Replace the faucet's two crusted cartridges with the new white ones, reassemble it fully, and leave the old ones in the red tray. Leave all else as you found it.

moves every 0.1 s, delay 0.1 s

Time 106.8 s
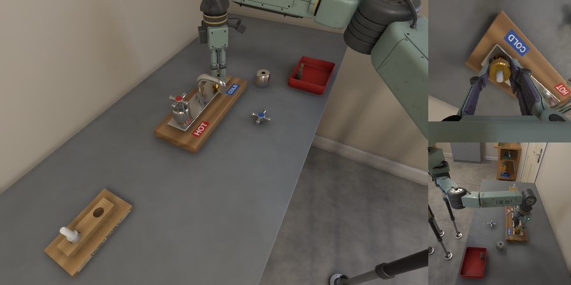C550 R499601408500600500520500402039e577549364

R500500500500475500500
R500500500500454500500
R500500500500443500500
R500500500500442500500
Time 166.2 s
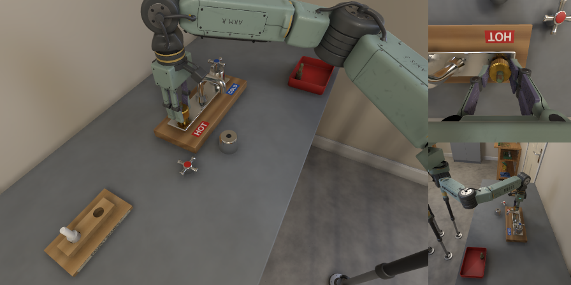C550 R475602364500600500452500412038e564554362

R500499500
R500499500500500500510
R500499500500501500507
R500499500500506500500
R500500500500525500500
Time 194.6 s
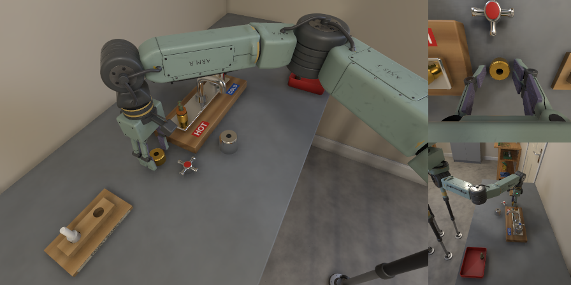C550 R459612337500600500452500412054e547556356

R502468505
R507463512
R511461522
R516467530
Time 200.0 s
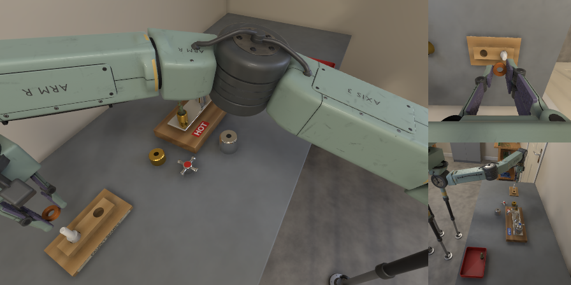C550 R425592287501600500452501412025e509545316

hold
R500500500
hold
R501501499
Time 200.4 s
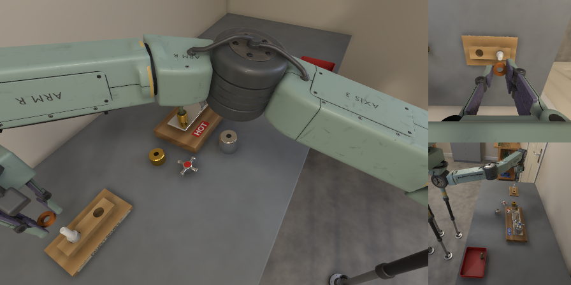C550 R424592287500600500452500412025e509545315

R505505497
R509510495
R507513497
R503513499
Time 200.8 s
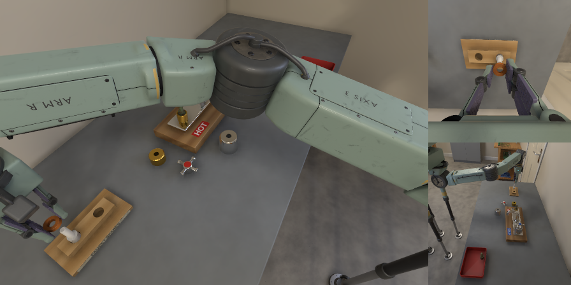C550 R427595285500600500452500412025e510546318

R500512500
R500511500
R500512500
R500513500
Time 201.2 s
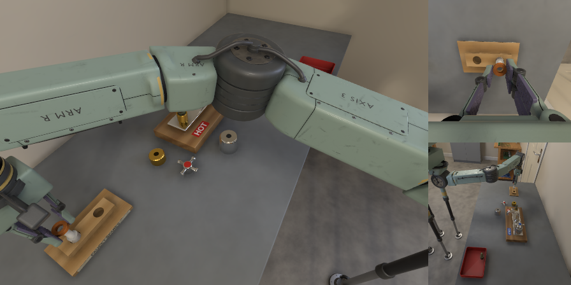C550 R427600285500600500452500412025e510549319

R500515500
R500516500
R500515500
R500511500
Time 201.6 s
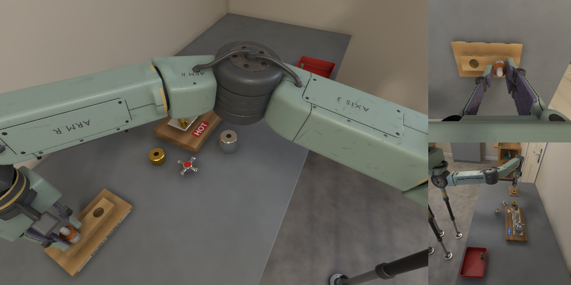C550 R427607285500600500452500412025e510552320

R500506500
hold
hold
R500500501500500500511
hold
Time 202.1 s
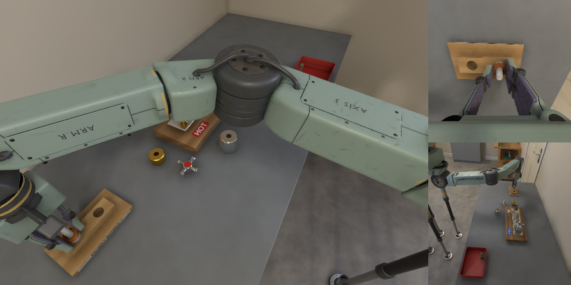C550 R427608285500600500452500412025e510553320

hold
hold
hold
R500494500
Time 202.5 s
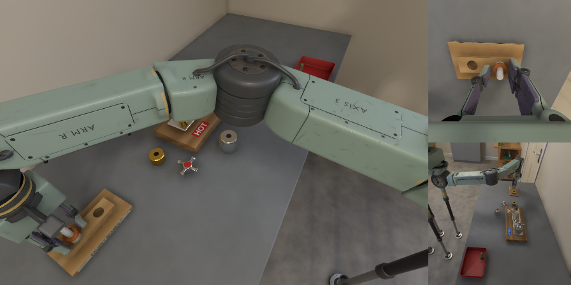C550 R427608285500600500452500412036e510553320

R500487500
R500478499
R501472501
R507470511500501500500
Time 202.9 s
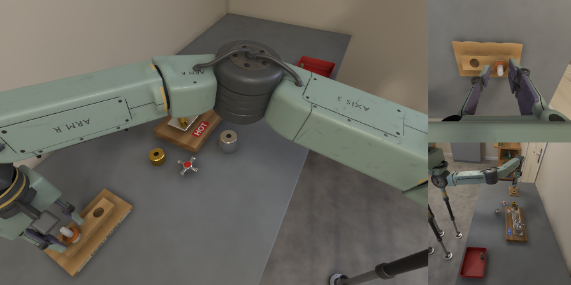C550 R427602285500600500452500412036e510549320

R515474524500503500500
R522481536500504500500
R526486543500503500500
R528489547500503499500
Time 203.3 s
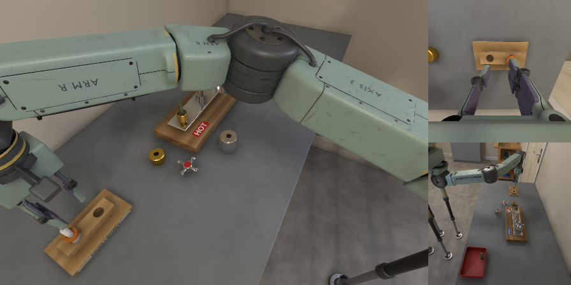C550 R434592297500600500449500414036e519544331

R528491547500504499500
R528493547500504499500
R529494548500504500500
R529495548500504500500
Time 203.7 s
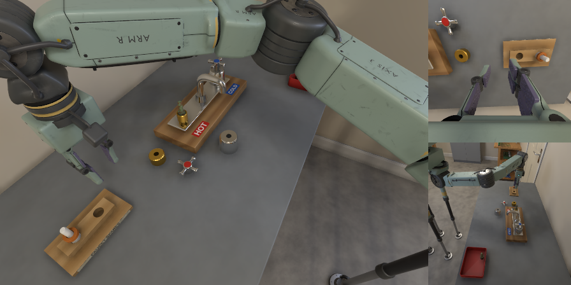C550 R446588317500600500444500417036e533542344

R528496547500503499500
R529497548500504499500
R529498548500504499500
R529498548500504500500
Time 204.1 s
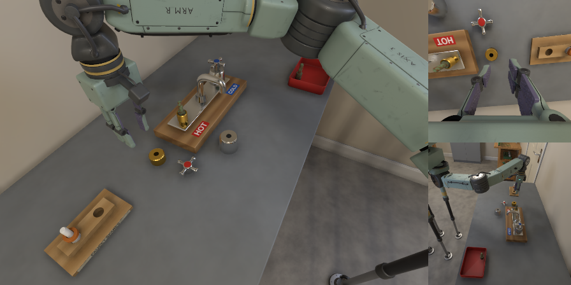C550 R458587337500600500439500420036e547542354

R528499547500503500500
R526500544500503500500
R524502541500504499500
R519503532500503499500
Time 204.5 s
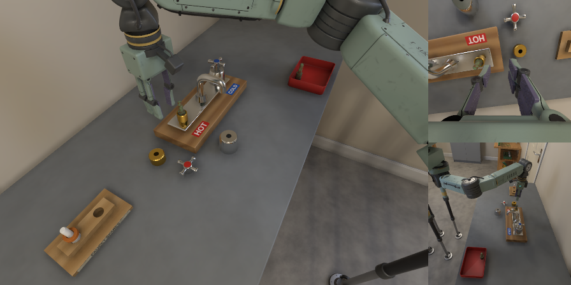C550 R469586356499600500436499423036e559543359

R514504522500503499500
R507503512
hold
R500500500501500500500
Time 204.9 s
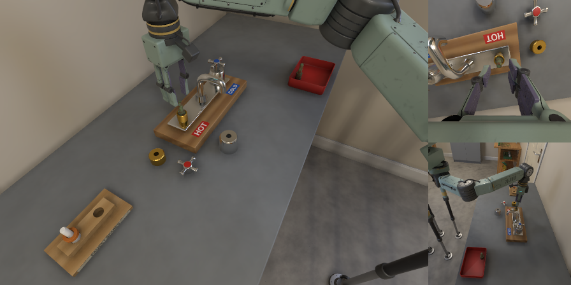C550 R474588365500600499433500426036e563544360

hold
hold
R500506500500500500491
R500513500
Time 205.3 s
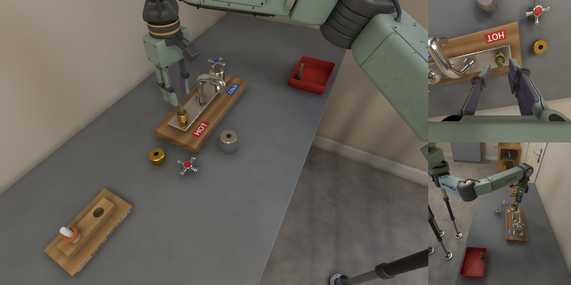C550 R474588364500600500433500426036e563544360

R500519500
R500520500
R500516500
R500510500
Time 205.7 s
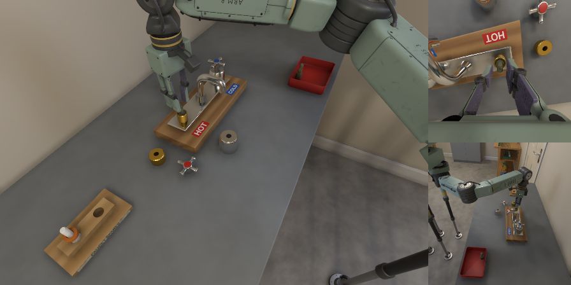C550 R475596364501600500433500426027e563547361

hold
hold
hold
R500500500500500500473
hold
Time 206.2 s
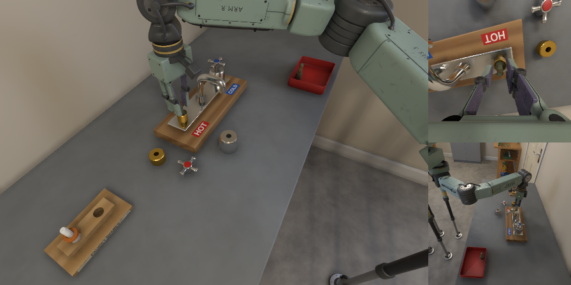C550 R474597364500600500433500426027e564548361

hold
hold
hold
hold
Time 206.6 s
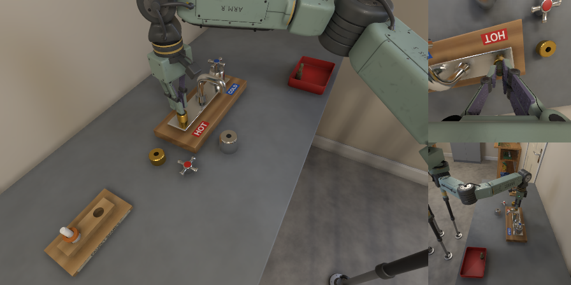C550 R474597364500600500433500426010e564548361

hold
hold
hold
hold
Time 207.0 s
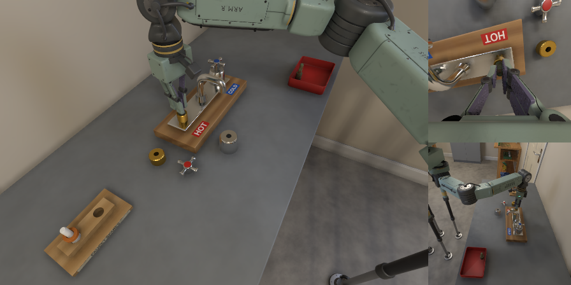C550 R474597364500600500433500426009e564548361

R500499500500513500500
R500499499500536500500e501500500
R500498499500553500500
R500498500500559500500
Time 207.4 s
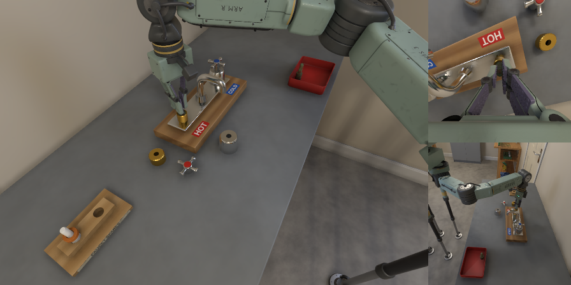C550 R475597364500600500413500451008e564548361

R500497500500561500500
R500497500501560500500
R500497500501560500500
R500496500500561500500
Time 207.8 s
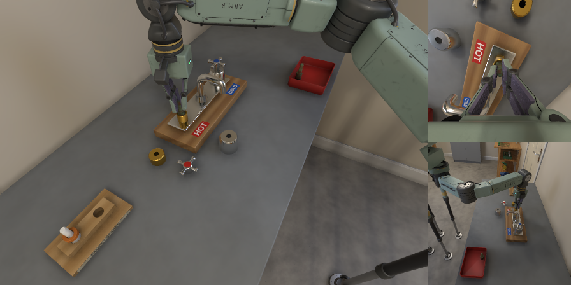C550 R475596364501600500406501535008e564544361

R500496500500561501500
R499496500501560500500
R499496500501561500500
R499496500500561500500
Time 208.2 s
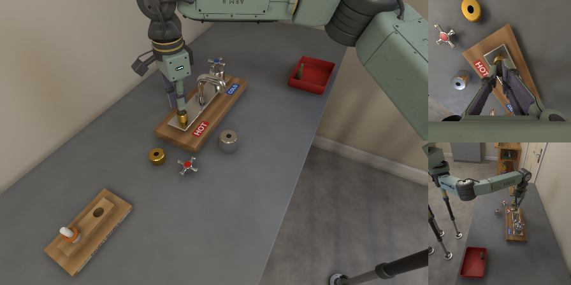C550 R474595364501600500467500594008e564540360

R500496500500561501500
R500496501500561500500
R500496500500561500500
R499495500501561500500
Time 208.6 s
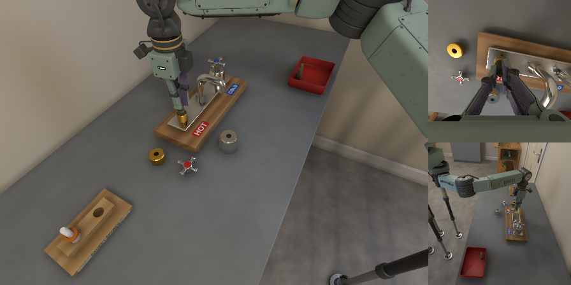C550 R474595364500600499551500586008e564536359

R500495500501561500500
R500494501500561500500e499493497
R500494501500560500500e499501500
R500494500500560500500e499498499
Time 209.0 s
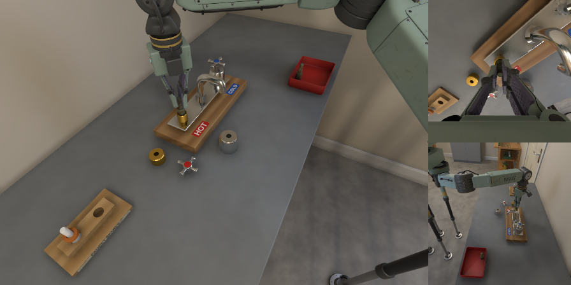C550 R474593364500600500599500516008e564533357

R500491500500551500500e499495498
R500485500500536500500e499498499
R500487500500520500500e499503501
R500494500
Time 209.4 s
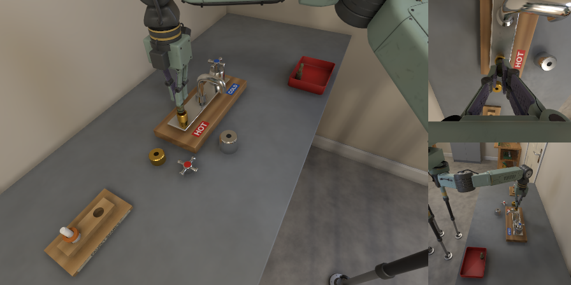C550 R474588364500600500588500453008e564533357

R500499500500502499500
hold
hold
R505489502500495500500
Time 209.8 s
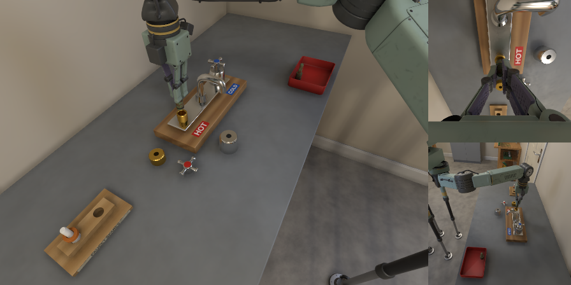C550 R474588364500600500586500450008e564533357

R511478505500490500500
R525473512500486500500
R538478518500485500500
R546486521499485500500
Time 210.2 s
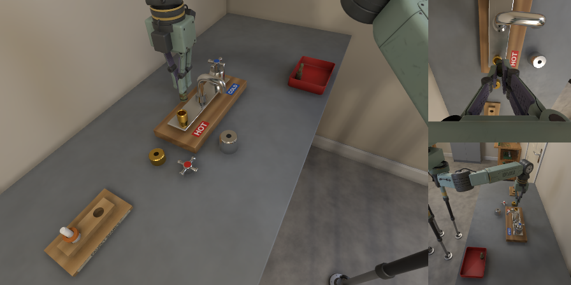C550 R481579368500600500593500463008e572529358

R549491523499485500500
R548497523500485500500
R549501523500484499500
R552506526501485498500
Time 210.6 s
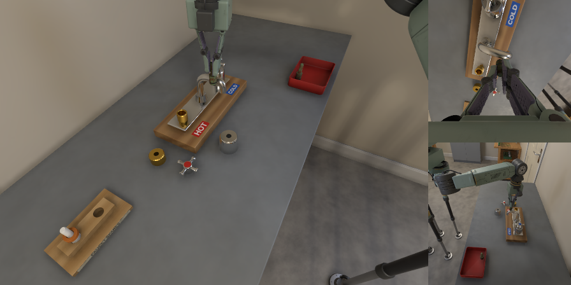C550 R500575376496600498599503486008e591530359

R553511527502485497500
R549507524500485499500
R548506522500485499500
R548509523500485499500
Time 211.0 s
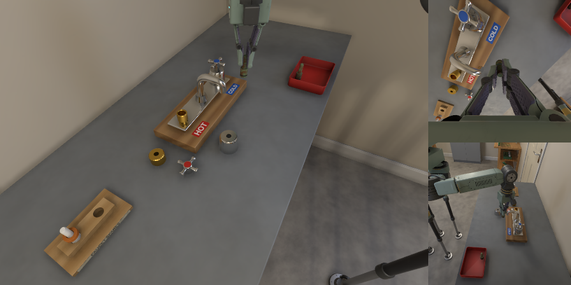C550 R522578387500600500600500507008e608534358

R548510522500485500500
R548511522500484500500
R548512522500484500500
R547514523500485499500
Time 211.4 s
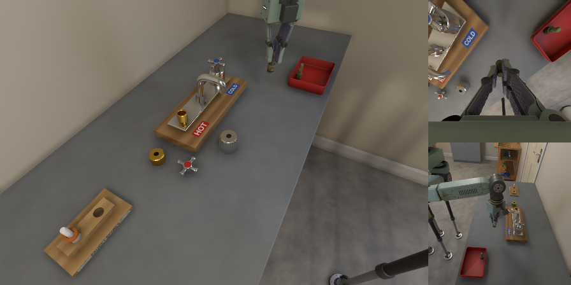C550 R542582396500600500595500530008e623539355

R548515523500485499500
R546516522500485500500
R546518521500485500500
R546521522500484500500
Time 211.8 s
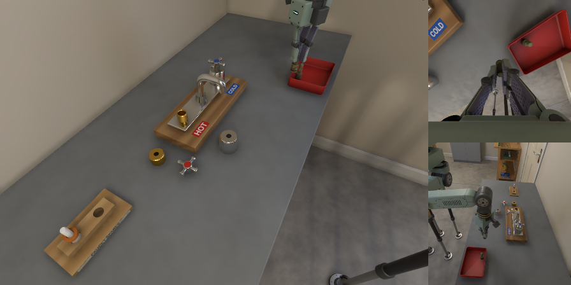C550 R562589406500600500587500550008e634545351

R542523520501485500500
R535526516501485500500
R526527512500487499500
R514525507500492499500
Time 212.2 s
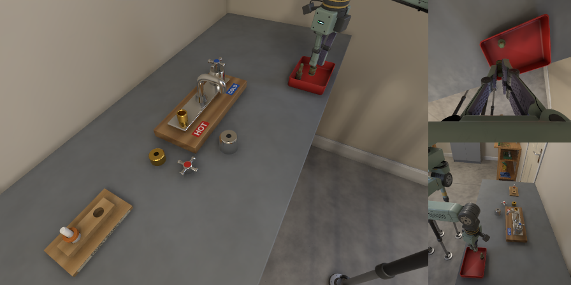C550 R579599414500600500574501568008e640552348

R504521502
R500513500e502512500
R499507500e501508500
hold
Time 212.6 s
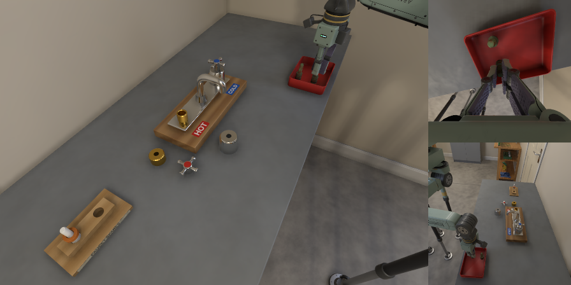C550 R581607415500600500571500571008e641556348

hold
R500500500
hold
R500500500500500500518
hold
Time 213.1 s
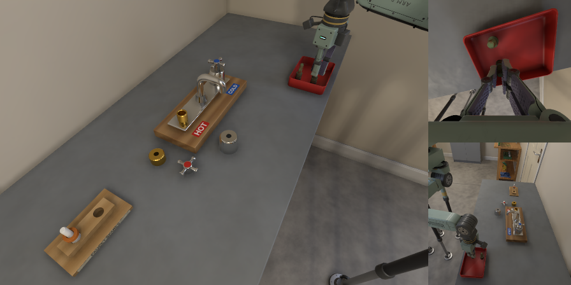C550 R581607415500600500571500571008e641556348

hold
hold
hold
hold
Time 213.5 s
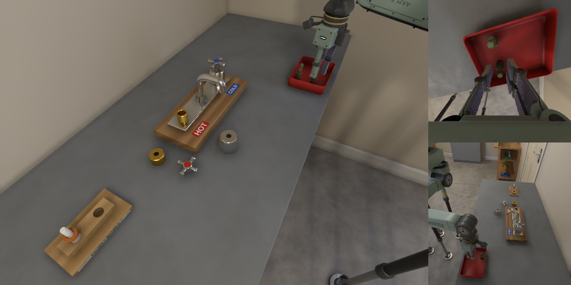C550 R581607415500600500571500571026e641556348

hold
R500496500
R500490500
R500484500
R498481498
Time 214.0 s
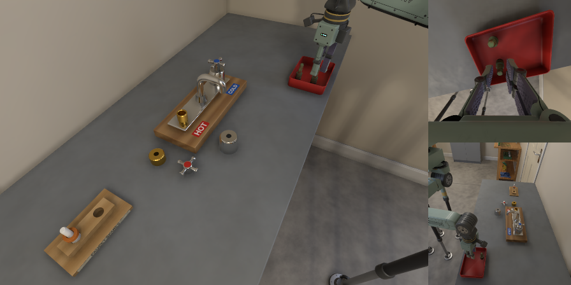C550 R581603415500600500571500571026e641554348

R487482489
R475486479
R464490470
R460493467
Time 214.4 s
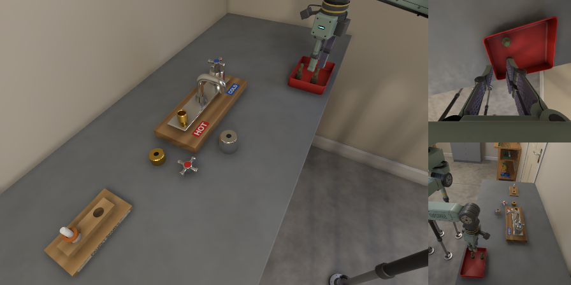C550 R572597407500600500571500571026e639550349

R458495465
R457497464
R458497464
R457497465
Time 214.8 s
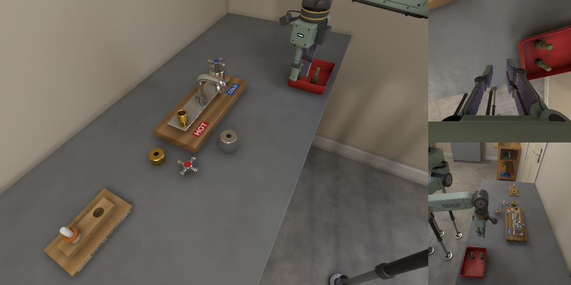C550 R554595392501600500571499571026e633547352

R457498465
R456498464
R457498463
R458499464e470496512
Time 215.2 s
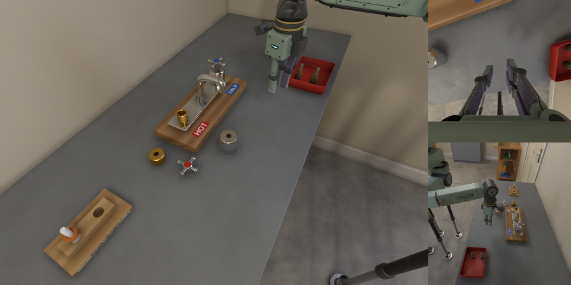C550 R535594377501600500571499571026e622544357

R457499464e467497512
R456499464e463495511
R458499465e461494509
R457499464e458495508
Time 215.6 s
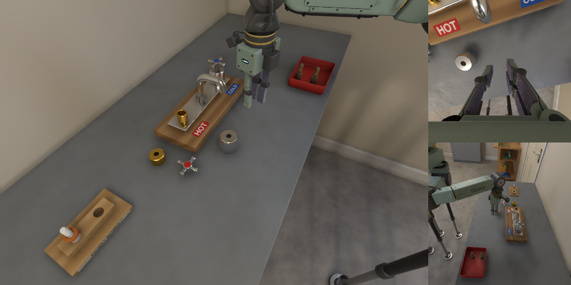C550 R517594361501600500571499571026e607542361

R458499465
R456499464
R457500464
R456500464
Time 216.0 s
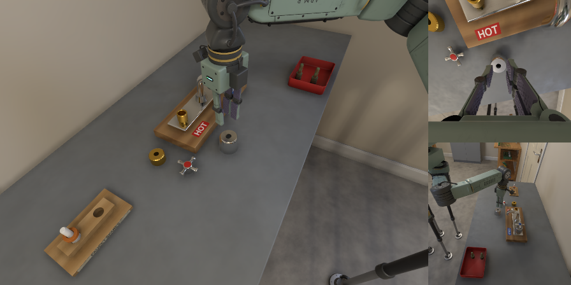C550 R499594346501600500571500571026e587539363

R457500465
R457499464
R457500464
R457500464
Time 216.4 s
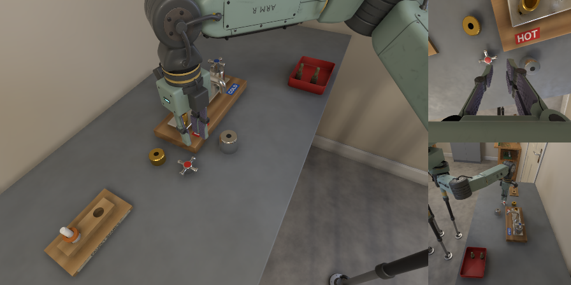C550 R481594331501600500571500571026e566537359

R458500465
R457500463
R457501464
R456501464e453505475
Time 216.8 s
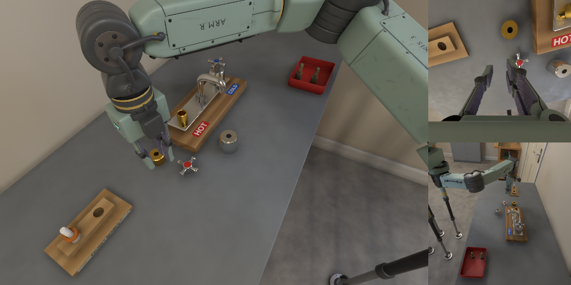C550 R463594316501600500571500571026e546537351

R456501464
R456501463
R457501464
R457502464
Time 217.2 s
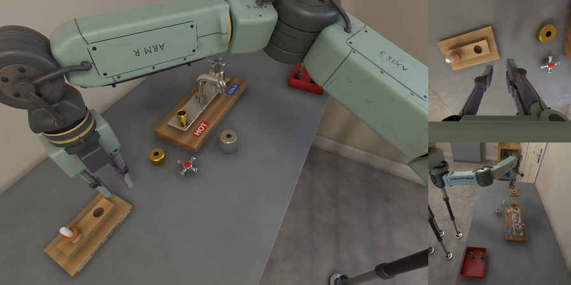C550 R445594300501600500571499571026e526539337

R460503467
R464503470
R471503477
R479503484
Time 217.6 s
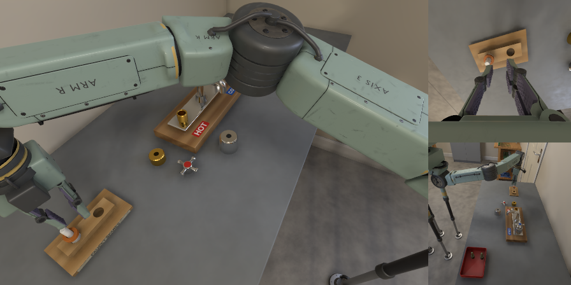C550 R430595287501600500571499571026e512542321

R489503493
hold
hold
hold
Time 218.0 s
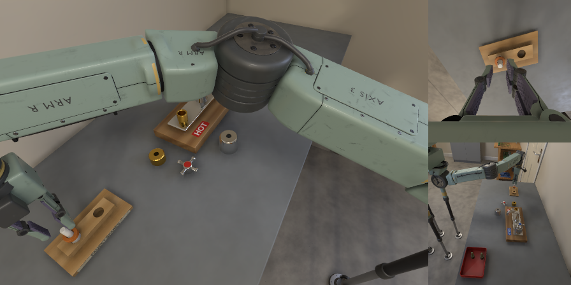C550 R427596285501600500571500571026e511543318

R500506500
R499513500
R499519501
R500520501
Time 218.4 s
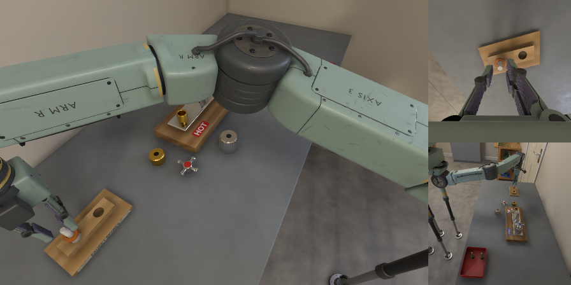C550 R427601285500600500571500571026e510545318

R500515500500500501500
R500509500
R500504500
hold
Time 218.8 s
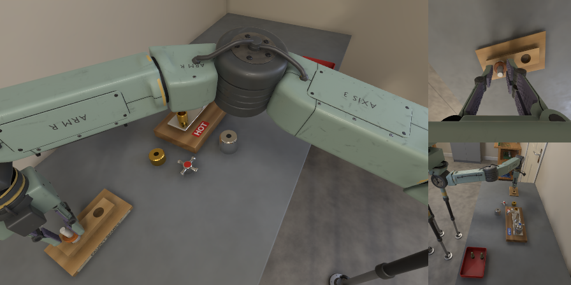C550 R427605285500600500571500571026e510547319

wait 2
R500499500500500500473
hold
R500500500
hold
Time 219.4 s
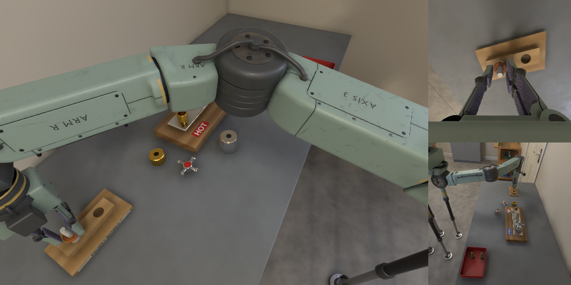C550 R427605285500600500571500571019e511547319

hold
hold
hold
hold
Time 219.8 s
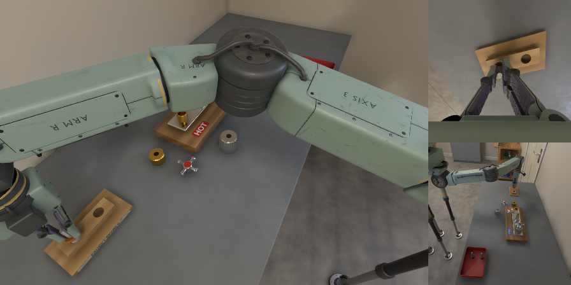C550 R427605285500600500571500571009e511547320

hold
hold
R500498500
R500494500
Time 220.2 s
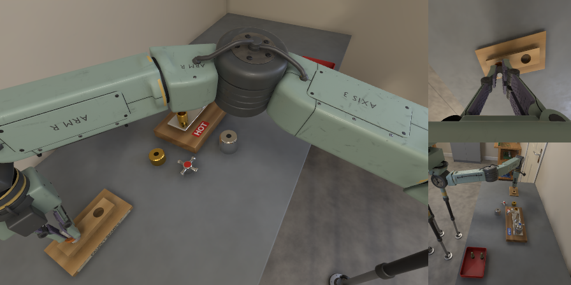C550 R427605285500600500571500571009e511547319

R500488500
R500483500
R504479506
R511477517
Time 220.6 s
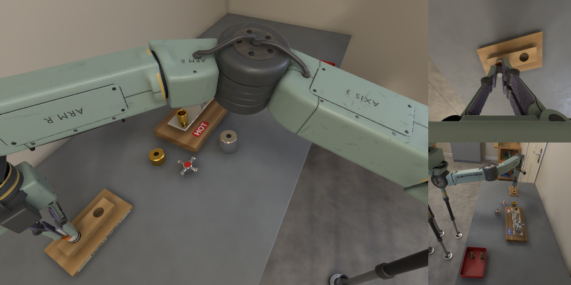C550 R427600285500600500571501571009e511543319

R518478530
R524483540
R528487546
R529491548
